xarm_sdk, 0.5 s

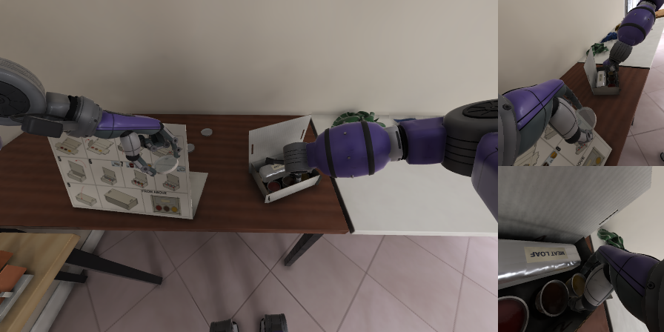R 508 -236 835, -7 -20 -98, 84 -54 5, 36, tips 15 12 124, 15 82 125, 6 43 73, -10 41 65. L 423 164 1046, -15 -17 -98, -75 66 0, 32, tips 15 -15 124, 15 -79 125, 6 -45 64, -10 -42 58. Base. Head -5 50. Camera 155 -7 1329, 64 -6 -77, -9 -100 0
right.set_servo_cartesian([507.8, -236.1, 834.6, 177.1, 12.0, 56.5])
right.set_gripper_position(318)
right.move_thumb(15.0, 11.7, 124.2)
right.move_index(14.7, 81.8, 125.3)
right.move_middle(6.2, 43.4, 73.4)
right.move_ring(-9.8, 40.9, 65.0)
left.set_servo_cartesian([423.4, 164.4, 1046.2, 179.9, -12.8, -131.0])
left.set_gripper_position(283)
left.move_thumb(15.3, -14.7, 124.3)
left.move_index(15.2, -78.7, 125.3)
left.move_middle(6.3, -44.7, 64.5)
left.move_ring(-10.0, -42.2, 57.6)
base.move(0.0, 0.0, 0.0)
head.move(-5.0, 50.0)

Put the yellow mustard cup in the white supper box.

right.set_servo_cartesian([507.9, -236.1, 876.2, 177.1, 12.0, 56.5])
right.move_thumb(15.2, 11.7, 124.2)
right.move_index(14.7, 82.0, 125.3)
right.move_middle(6.2, 43.2, 74.2)
right.move_ring(-9.9, 41.1, 65.0)
left.set_gripper_position(153)
left.move_thumb(15.2, -22.3, 123.6)
left.move_index(15.8, -71.6, 124.6)
left.move_middle(6.3, -44.7, 64.4)
left.move_ring(-10.0, -42.2, 57.5)
base.move(0.3, 0.3, 0.0)
